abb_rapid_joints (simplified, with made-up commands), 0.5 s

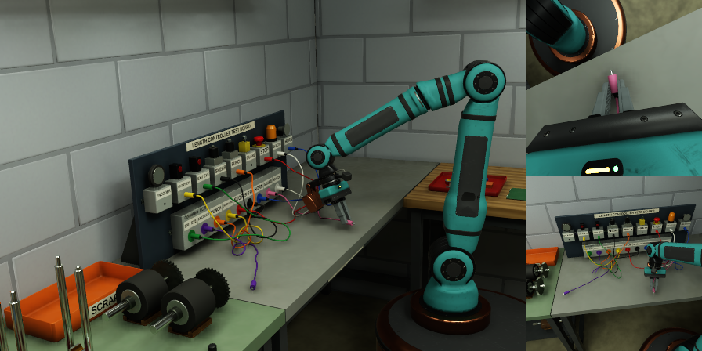R joints -30 -12 132 12 82 25, 334 209 34, -42 -1 -91, -2 100 0, 14. Camera -695 1761 668, 64 -72 -25, -75 -65 -5
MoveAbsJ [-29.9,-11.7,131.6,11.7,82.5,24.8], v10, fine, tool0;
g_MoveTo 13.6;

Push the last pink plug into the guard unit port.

MoveAbsJ [-35.2,-7.9,122.0,-3.8,90.8,-8.2], v150, fine, tool0;
g_MoveTo 0.0;
